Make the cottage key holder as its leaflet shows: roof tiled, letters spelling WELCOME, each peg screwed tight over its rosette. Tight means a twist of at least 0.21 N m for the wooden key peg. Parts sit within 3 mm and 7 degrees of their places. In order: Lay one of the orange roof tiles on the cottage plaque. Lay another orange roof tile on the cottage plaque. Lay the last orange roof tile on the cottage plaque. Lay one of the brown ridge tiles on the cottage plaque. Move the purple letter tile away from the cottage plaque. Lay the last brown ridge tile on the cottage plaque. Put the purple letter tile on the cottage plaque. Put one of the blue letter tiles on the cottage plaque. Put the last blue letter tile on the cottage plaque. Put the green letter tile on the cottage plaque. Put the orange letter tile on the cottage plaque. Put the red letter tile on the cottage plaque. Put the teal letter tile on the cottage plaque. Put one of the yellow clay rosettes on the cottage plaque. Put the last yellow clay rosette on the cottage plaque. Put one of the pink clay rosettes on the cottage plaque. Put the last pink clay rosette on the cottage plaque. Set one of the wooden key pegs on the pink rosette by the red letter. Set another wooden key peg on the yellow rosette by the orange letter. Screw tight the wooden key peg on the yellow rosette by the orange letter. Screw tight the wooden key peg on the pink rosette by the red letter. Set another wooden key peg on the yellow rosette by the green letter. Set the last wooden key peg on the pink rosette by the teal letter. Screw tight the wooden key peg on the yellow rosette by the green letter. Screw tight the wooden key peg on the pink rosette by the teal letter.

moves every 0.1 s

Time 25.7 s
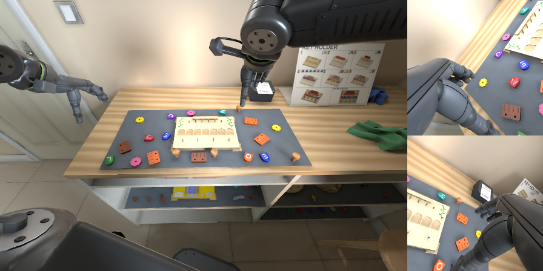C547 R531554341500600500531500595081t513490603i518589604m503590605r489590602l476588586e579496267 L424567340500600500469500405081t513510603i518411604m503410605r489410602l476412586e382525251 E518547

R501499499 L501499499
B503499505
B510498518
R501500499 B519497536
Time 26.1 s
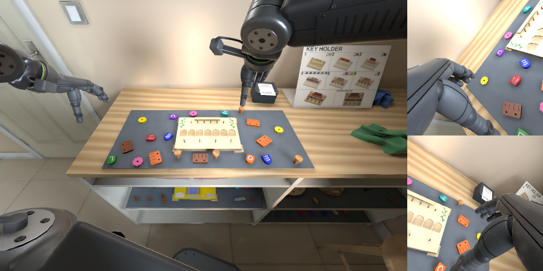C547 R531554342500600500531500595081t513490603i518589604m503590605r489590602l476588586e579497267 L425566340500600500469500405081t513510603i518411604m503410605r489410602l476412586e382525253 E518547

L501500501 B528496552
B534496563
B537496569
B536496568
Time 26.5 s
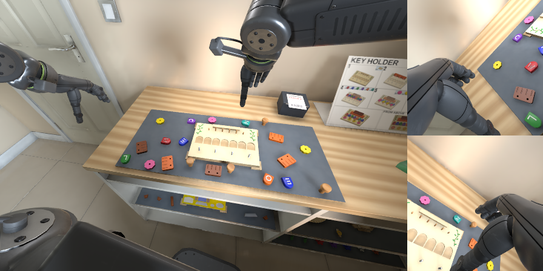C547 R531555341500600500531500595081t513490603i518589604m503590605r489590602l476588586e579496264 L424567340500600500469500405081t513510603i518411604m503410605r489410602l476412586e382525253 E518547

B532495561
B525496548
B516497531
B507499513
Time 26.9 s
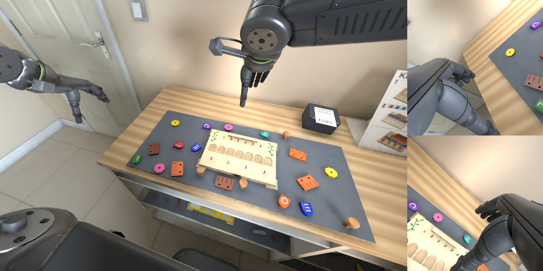C547 R531555341500600500531500595081t513490603i518589604m503590605r489590602l476588586e579496266 L424567339500600500469500405081t513510603i518411604m503410605r489410602l476412586e382525250 E518547

hold
hold
hold
hold
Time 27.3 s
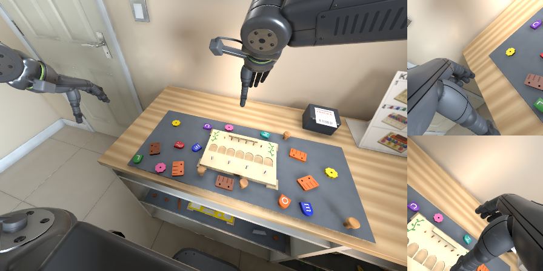C547 R531554341500600500531500595081t513490603i518589604m503590605r489590602l476588586e579496268 L424567340500600500469500405081t513510603i518411604m503410605r489410602l476412586e382525252 E518547

hold
hold
hold
hold
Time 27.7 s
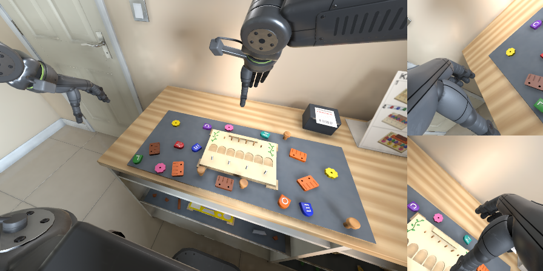C547 R531554341500600500531500595081t513490603i518589604m503590605r489590602l476588586e579496267 L424567340500600500469500405081t513510603i518411604m503410605r489410602l476412586e382525251 E518547

hold
hold
R501499499 L501498499
R501494498e499495501 L501493499e500495501
R501485498e499486501 L501485498e500486501
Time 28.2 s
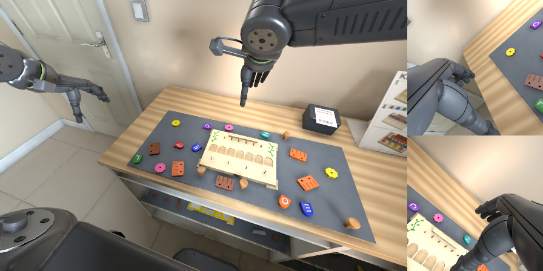C547 R531554341500600500531500595081t513490603i518589604m503590605r489590602l476588586e579496267 L424566340500600500469500405081t513510603i518411604m503410605r489410602l476412586e382525251 E518547

R501475498e499477500 L500476498e500478501
R501469498e499473500 L500469498e500473501
R501466499e499472500 L500466498e500473501
R500468499e499473501 L501468499e500473501
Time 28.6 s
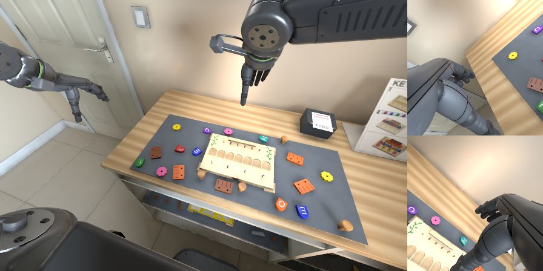C547 R531553341500600500531500595081t513490603i518589604m503590605r489590602l476588586e579495267 L424566340500600500469500405081t513510603i518411604m503410605r489410602l476412586e382524251 E518547

R500475499e499474502 L501474499e500473501
R501485498e499480503 Le500479501
hold
R501498498
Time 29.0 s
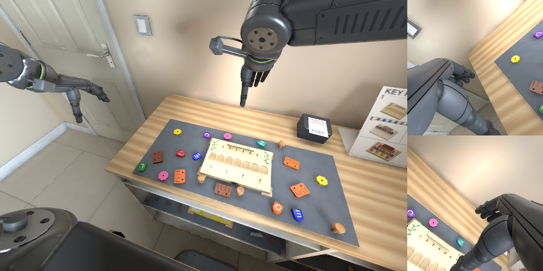C547 R531554341500600500531500595081t513490603i518589604m503590605r489590602l476588586e579496267 L424567340500600500469500405081t513510603i518411604m503410605r489410602l476412586e382525251 E518547

hold
hold
E493502
E473510
E447520
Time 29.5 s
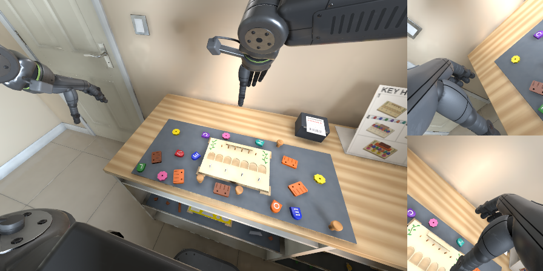C548 R528554342500600500528500596081t513490603i518589604m503590605r489590602l476588586e578496269 L421567338500600500472500404081t513510603i518411604m503410605r489410602l476412586e382525248 E516548

E430526
E435524
hold
hold
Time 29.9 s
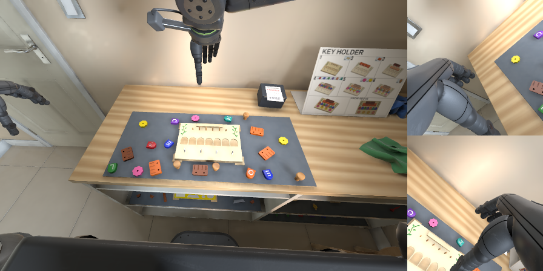C553 R499553346500600500503500600081t513490603i518589604m503590605r489590602l476588586e566494289 L397565315500600500497500400081t513510603i518411604m503410605r489410602l476412586e381523218 E502553

hold
hold
hold
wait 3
Lr500504501
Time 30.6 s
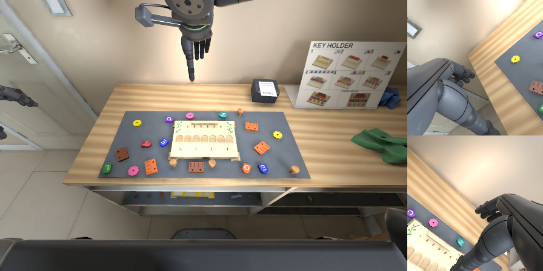C554 R496552346500600500501500600081t513490603i518589604m503590605r489590602l476588586e565494291 L395565312500600500500500400081t513510603i518411604m503410605r489410602l476412586e382523215 E500554

Li501500500m501500500r500524499l501513505
Li502500500r501550481l504539502
Lm502500500r502549460l506553481
Lr502528457l505539461
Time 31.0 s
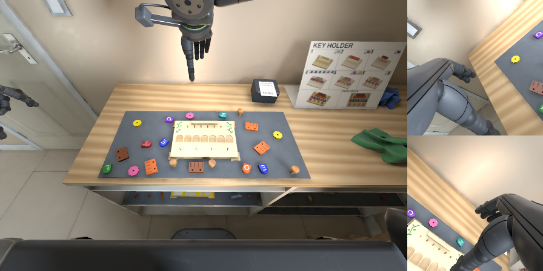C554 R496552346500600500501500600081t513490603i518589604m503590605r489590602l476588586e565494291 L395565312500600500500500400081t513510603i519411604m505410605r490459584l480452587e382523215 E500554

Lr501508476l502516466
Lr500501493
Lr500500498l500499494
Lr500500498l500499497
Rr500496501
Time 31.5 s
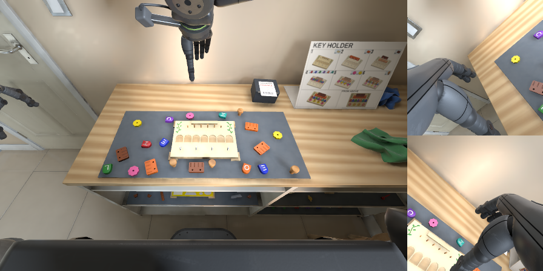C554 R496552346500600500501500600081t513490603i518589604m503590605r489590602l476588586e565494291 L395565312500600500500500400081t513511603i520411604m505410605r491467558l482468551e382523215 E500554

Ri501500500m501500500r500476499l501487505 Lr500500498
Ri502500500r501450481l504461502
Rm502500500r502451459l506447481
Rr502472457l505461461 Lr500499499
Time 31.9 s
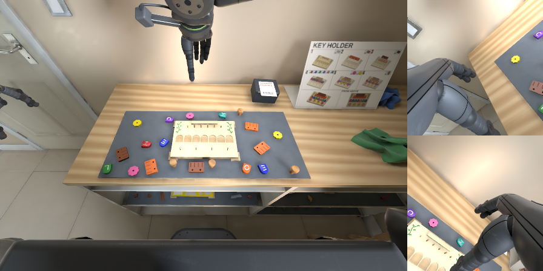C554 R496552346500600500501500600081t513490603i519589604m504590605r490540583l480548587e565494290 L395565312500600500500500400081t513511603i520411604m505410605r491467556l482467550e382523215 E500554

Rr501493473l502484466
hold
Rr500501497l500501494
Rr500500499
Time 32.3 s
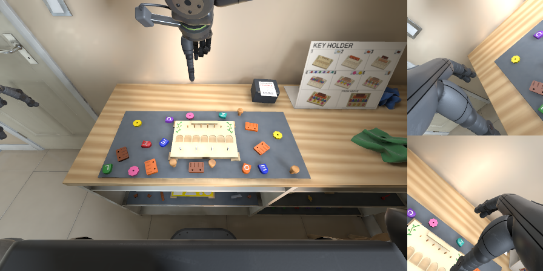C554 R496552346500600500501500600081t513489603i520589604m505590605r491534556l482532552e565494290 L395565312500600500500500400081t513511603i520411604m505410605r491466556l482467550e382523215 E500554

L503505500499503499500
L507516503498510497500e491517510
L515532507496520495500e485530521
L526548513495531493500e480544533
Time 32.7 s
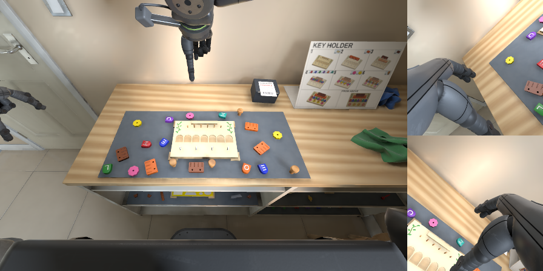C554 R496552346500600500501500600081t513489603i520589604m505590605r491533556l482532551e564494291 L397569313503600498491498400081t513511603i520411604m505410605r491466556l482467550e380527218 E500554

L542559518496543492500e479555546
L559565522497554493500e483556563
L576564524500563494500e490553576
Re500501500 L587560522503568496500e500544586
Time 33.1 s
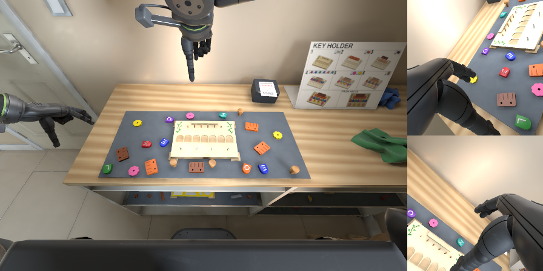C554 R496552346500600500501500600081t513489603i520589604m505590605r491533556l482532550e565494291 L413589320508599490440497420081t513511603i520411604m506410605r491466556l482467550e374544236 E500554

L590552518507570497500e509533589
L584542512509568499500e518518587
L571533506510562501500e523504578
L556525502509552502500e524497564
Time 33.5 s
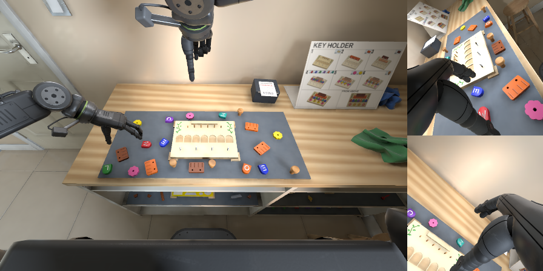C554 R496552346500600500501500600081t513489603i520589604m505590605r491533556l482532550e565494290 L440605325503600493401502484081t513511603i520411604m506410605r491466556l482467550e378553263 E500554

L539517500508539502500e520493546
L524510499505525501500e514494529
L511504499503513501500
hold
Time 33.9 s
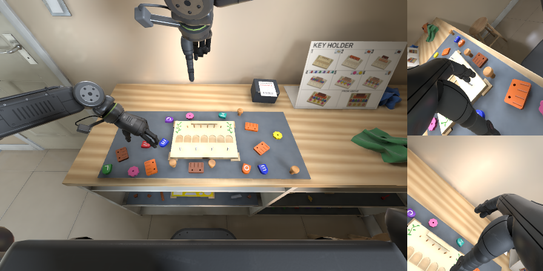C554 R496552346500600500501500600081t513489603i520589604m505590605r491533556l482532550e564494290 L450610325500600499402500520081t513511603i520411604m506410605r491466556l482467550e384551275 E500554

hold
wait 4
L502499498
hold
hold
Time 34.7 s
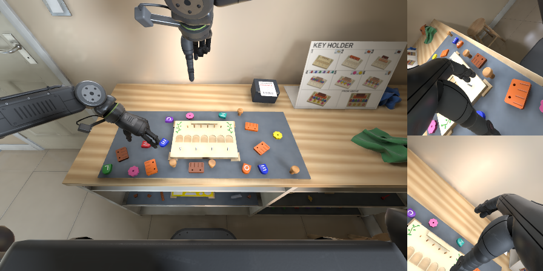C554 R496552346500600500501500600081t513489603i520589604m505590605r491533556l482532550e564494290 L450610325500600500402500521081t513511603i520411604m506410605r491466556l482467550e384551276 E500554

hold
R511521502500494500500t500503501i500494501m500497500 L501508495500509500500t500497501i500506501m500503500
R523543506500487500500t500505501i500492501m500495500 L502517491500519500500t500495501i500508501m500505500
R538561510500478500500m500495500e545530515 L503525485500535500500m500505500
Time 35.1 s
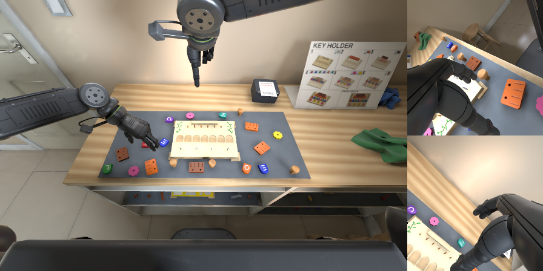C554 R500560347501600500493500600078t513493604i520582605m505586605r491533556l482532550e568496292 L451613324500600500405500533078t513507604i520418605m505414605r491466556l482467550e385552277 E500554

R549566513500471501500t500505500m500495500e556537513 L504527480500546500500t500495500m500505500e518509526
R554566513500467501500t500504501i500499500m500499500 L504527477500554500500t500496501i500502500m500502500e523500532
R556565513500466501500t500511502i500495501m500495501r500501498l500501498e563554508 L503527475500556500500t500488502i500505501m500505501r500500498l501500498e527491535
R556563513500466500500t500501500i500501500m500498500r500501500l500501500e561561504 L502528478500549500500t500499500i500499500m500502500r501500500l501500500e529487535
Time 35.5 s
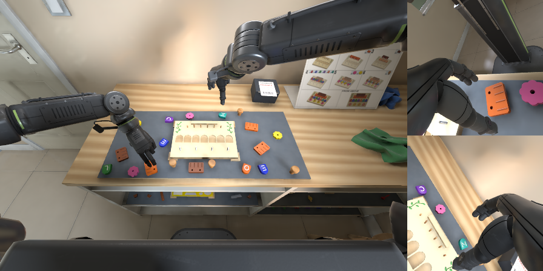C554 R514579351500600500462500592070t513499605i520580606m505583605r491534555l482533550e586509295 L451621317500600500433500574069t513501605i520421606m505418605r491466555l482467550e391553286 E500554

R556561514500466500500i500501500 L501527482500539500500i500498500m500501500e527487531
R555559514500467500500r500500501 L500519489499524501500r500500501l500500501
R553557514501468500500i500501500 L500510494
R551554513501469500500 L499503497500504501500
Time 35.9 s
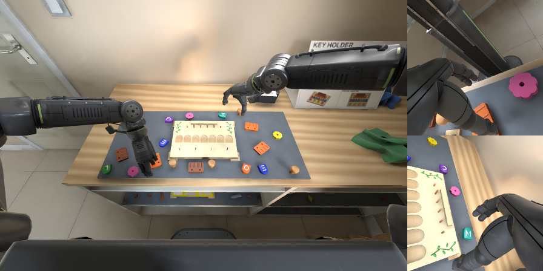C554 R533601356500600499428501569071t513498605i520581606m505581605r491534556l482533550e602528295 L451629313500600500463500593071t513502605i520419606m505419605r492466556l482467550e397549293 E500554

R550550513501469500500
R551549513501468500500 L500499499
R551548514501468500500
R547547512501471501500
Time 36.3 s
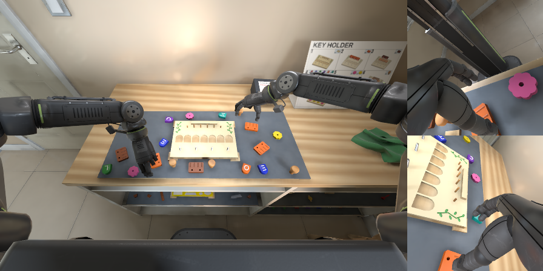C554 R550617361500600499408501540071t513497604i520581606m505581605r491534556l482533550e607548293 L451629313500600500463500593071t513503604i520419606m505419605r492466556l482467550e397549293 E500554

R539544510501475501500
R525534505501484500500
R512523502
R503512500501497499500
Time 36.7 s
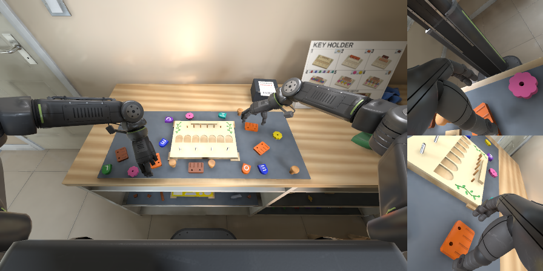C554 R558628363500600499403500523071t513497604i520581606m505581605r491534556l482533550e605559295 L451629313500600500463500593071t513503604i520419606m505419605r492466556l482467550e397549293 E500554

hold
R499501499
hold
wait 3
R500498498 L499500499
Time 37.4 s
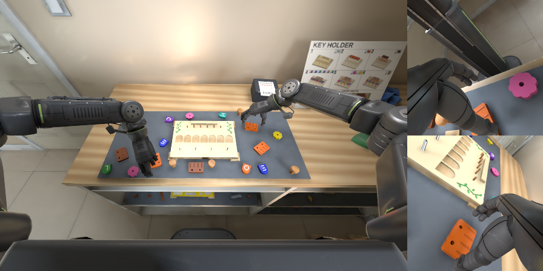C554 R558629364500600500403500522071t513497604i520581606m505581605r491534556l482533550e604560295 L451629313500600500463500593071t513503604i520419606m505419605r492466556l482467550e397549293 E500554

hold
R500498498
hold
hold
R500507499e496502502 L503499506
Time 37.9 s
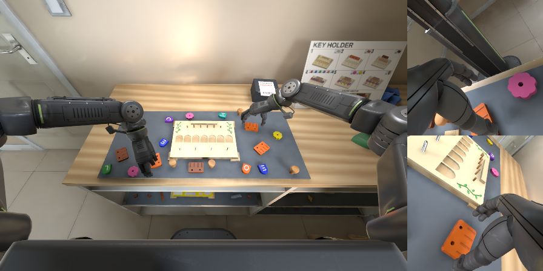C554 R558629363500600500403500522071t513497604i520581606m505581605r491534556l482533550e605560295 L451629313500600500463500593071t513503604i520419606m505419605r492466556l482467550e397549293 E500554

R500514499e494506504 L505498512
R500517499e493509504 L508499518
R500515499500499500500e494509502 L508501519
Re495506503 L506501514500499500500
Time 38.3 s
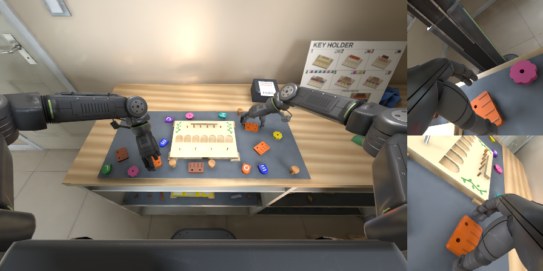C554 R558634363500600500402500522071t513497604i520581606m505581605r491534556l482533550e603562295 L453629319500600500463500593071t513503604i520419606m505419605r492466556l482467550e401550296 E500554

R500504499
hold
hold
hold
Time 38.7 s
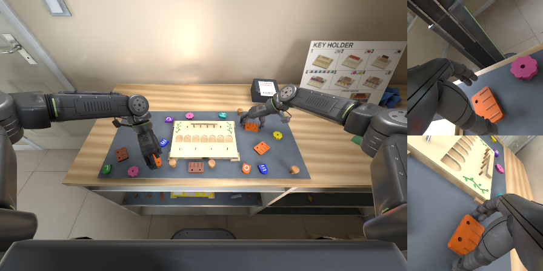C554 R558634364500600500402500522071t513497604i520581606m505581605r491534556l482533550e603563296 L454629320500600500462500593071t513503604i520419606m505419605r492466556l482467550e402550297 E500554

L500508500501501499500
L500515500501502499500
L500517500
L500514500500502500500
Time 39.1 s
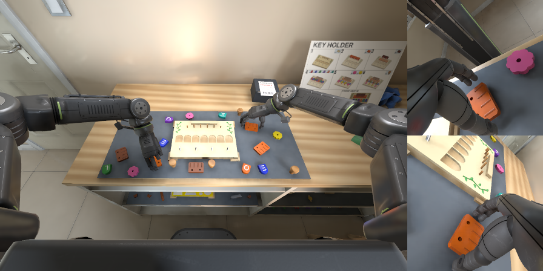C554 R558635364500600500402500522071t513497604i520581606m505581605r491534556l482533550e603563296 L454633320501600500464500593071t513503604i520419606m505419605r492466556l482467550e403552298 E500554

hold
L500504499
hold
hold
hold
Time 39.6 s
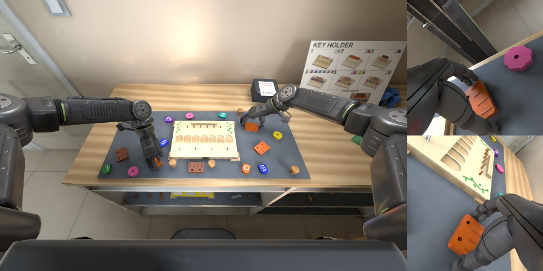C554 R558634364500600500402500522071t513497604i520581606m505581605r491534556l482533550e603563296 L454635320500600500465500594071t513503604i520419606m505419605r492466556l482467550e403554298 E500554

R500500498t500503500i500498500m500497500 L501499499t500497500i500502500m500502500
R500500497t500508500i500493500m500492500 Lt500492500i500507500m500508500
Rt500512500i500489500m500488500 Lt500488500i500511500m500512500
Rt500511500i500490500m500489500 Lt500489500i500511500m500511500
Rt500501500i500497500m500499500 Lt500498500i500499500m500501500
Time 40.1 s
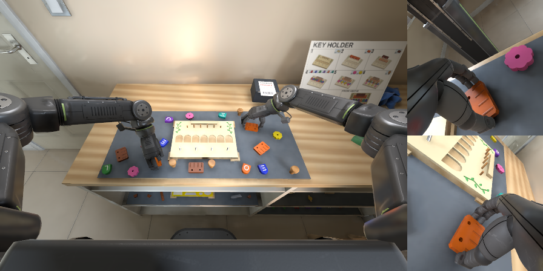C554 R558635363500600500402500522054t513505605i520572606m505572606r491534556l482533550e603563296 L454635320500600500465500594055t513495605i520428606m505428606r492466556l482467550e404554298 E500554

R499498499t500505500i500501500m500498500l501500499 L500499500t500489500i500501500m500503499r500500498l500500498
R499496499t500515499i500496500m500494499r500500498l501500498 L500494499t501480498i499506500m500507498
R499493499501502501500t501524498i499491500m500489498 L500488499t501477498i499510500m500510498r500500497l501500498e499491500
R500492499501513501500t501523497i499489499r500500498l500500498e508492496 L500480499t501477497i499513499m499513498l501500498e499483501
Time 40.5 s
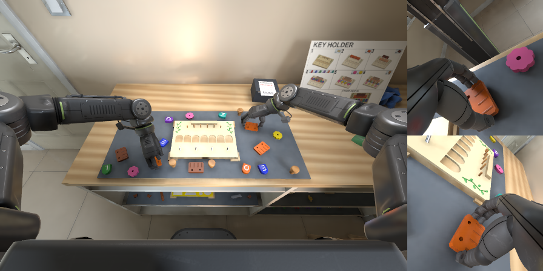C554 R558633363500600500403500523053t513507605i520573606m506573605r492534554l482533549e604562295 L454632320500600500465500594053t513492605i519427606m506427605r492466553l482467548e403552298 E500554

R500493498500526500500t501523497i499488499m499487497r500500498l500500498 L502474501501498501500m499514498r500500498
R500494499500539500500r500500498 L514472509500490501500r500500498l500500498
R500496498500545500500r500500498l501500498 L529475520500479500500r500500498l500500498
R499497499500544500500t501524496r500500498e506477497 L547483533500467500500e523497516
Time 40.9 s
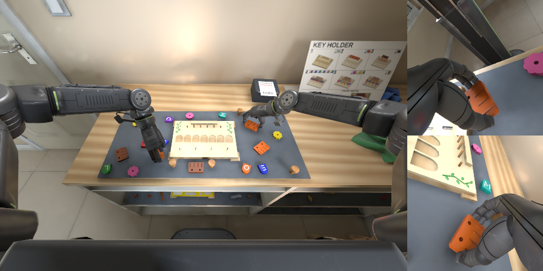C554 R558632363501600500416501555052t513507605i519572605m505572605r492534552l482533547e608556293 L458625323500600501457499590053t513493605i519427605m505428605r492466551l482467546e404548299 E500554

R499497499500539501500e503485499 L560490543500458500500r500500498l500499498e530501520
R498498499500532502500m500488498r500500498l500500498e494476506 L567496549500453500500e535504523
R498499498500528501500e496485504 L571498551501451499500e538506522
R498499498500533501500 L571499551501450499500m500512498r500499498l500499499e539507520
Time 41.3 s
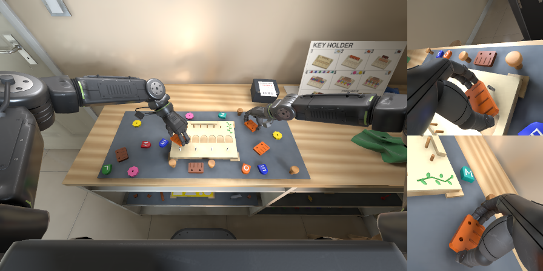C554 R558632363500600500444500583052t513507604i519572605m505572605r492534550l482533545e608549293 L478623338499600499420499559053t513493605i519428605m505428605r492466549l482466544e415549306 E500554

R499500498500540500500r500501498l500501499 L570499550502450499500
R500500500501545500500 L563502544502455499500
R500501501502543500500 L553503537502462499500
R500503501502531500500 L535504524502475498500t500477496r499499499l500499499
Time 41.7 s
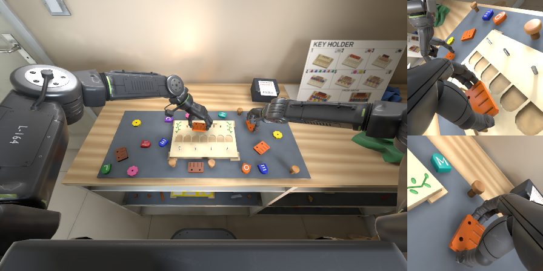C554 R558632363499600499491501600052t513507604i519572605m505572605r492535548l482534544e608553292 L500623354499600499400499508053t513493605i519428605m505428605r492465548l482465543e428549311 E500554

R499505500
R499505500
R499503499
hold
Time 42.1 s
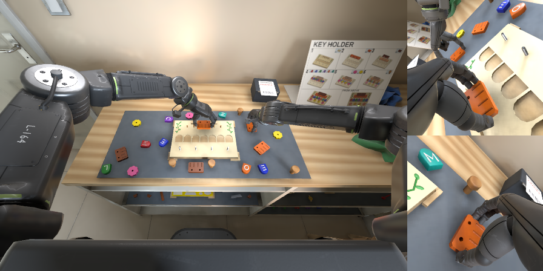C554 R558634363499600500501500600052t513507604i519572605m505572605r492535548l482534544e608556293 L503624356500600500400500501053t512493604i519428605m505428605r491465547l482464543e431549312 E500554

hold
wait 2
L500500500
L500502500
L501504500499500501500
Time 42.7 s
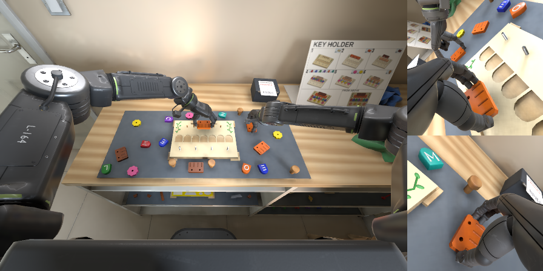C554 R558634363499600500501500600052t513507604i519572605m505572605r492535548l482534544e607556293 L504624356500600501400500501053t512493604i519428605m505428605r491465547l482464543e431550312 E500554

L500505499
L500505499
L499505499
L499506499t502476497r500499500
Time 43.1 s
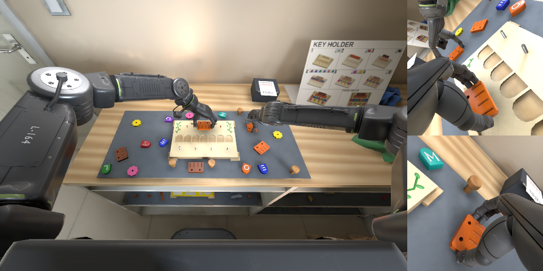C554 R558634363499600500501500600052t513507604i519572605m505572605r492535548l482534544e607556293 L504626357499600500400499501053t512493604i519428605m505428605r491465547l482464543e432551312 E500554

L500506499
L500505499
L500505499
L499505499
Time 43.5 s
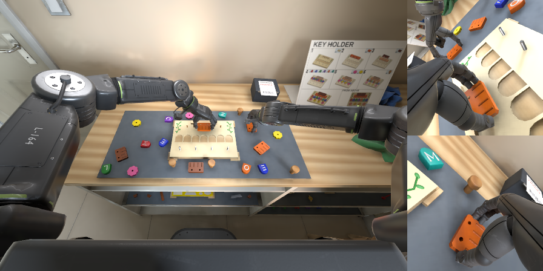C554 R558634363499600500500500600052t513507604i519572605m505572605r492535548l482534544e607556293 L504628356499600500400499501053t513493605i519428605m505428605r491464547l482464543e433552312 E500554

L499506499
L499506499
L500505499
hold
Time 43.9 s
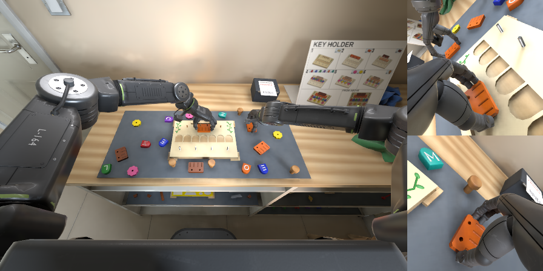C554 R558634363499600500501500600052t513507604i519572605m505572605r492535548l482534544e607556293 L504630357499600500400499501053t513493605i519428605m505428605r491464547l482464543e433554312 E500554

hold
L499501499
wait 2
Rt500512499i500494500m500494499 L499501499500499500500t501488499i500505500m500506499
R499500499500499499500t501500500i500499500m500499500 L499501499500498499500t500501500i500501500m500501500
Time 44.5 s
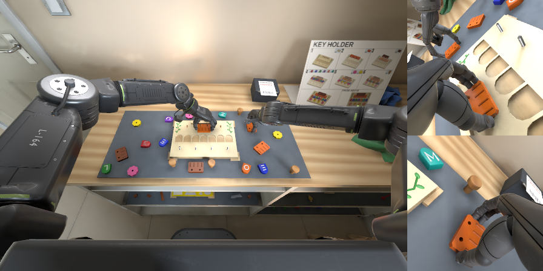C554 R558634363499600500500500600053t513506604i520572605m505572605r492535548l482534544e607556293 L504630357500600500400500500054t513494604i520428605m505428605r491464547l482464543e433554312 E500554

Rt500499500i500501500m500501500 Li500499500m500499500
R499499499500501499500t500499500i500502500m500502500 L499500499500500500500t500501500i500498500m500498500
Rt500499500i500503500m500503500 L499500499500501500500t500501500i500497500m500497500
R499498500t500498500i500503500m500503500 Lt500502500i500497500m500497500
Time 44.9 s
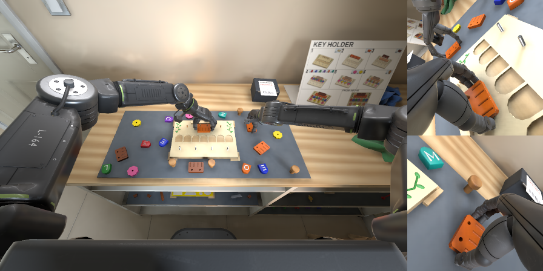C554 R558634363500600500501500600058t513504604i520575605m505575605r492535548l482534544e607556293 L504630357500600500400500500058t513496604i520425605m506426605r491464547l482464543e433555312 E500554

R500492499t500496500i500504500m500504500r500500502l500499502 L500496498t500504500i500497500m499494500r500501503l501502502
R500486499500498500500t500497500i500502500m500502500l500499503 L500490498t500503500l500501502
R500485500500489500500r500499505 L500483499m499495501r500502506l500501503
R500488501500478500500e505486496 L497478498r500500504l500501502
